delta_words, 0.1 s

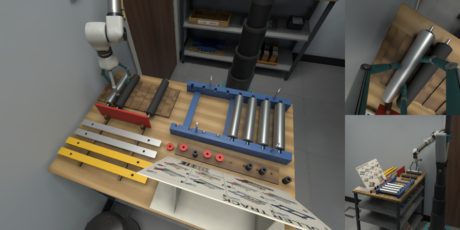R -320 655 634, -6 100 2, 94 7 -32, 69, tips 0 -14 198, 44 31 199, -45 31 200. Base. Camera 683, -6 82 57, 100 7 0

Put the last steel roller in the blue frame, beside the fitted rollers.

R right 2 up 5 near 1 tipaway 0 close 15t500517494i503492500m497492500 B500500500
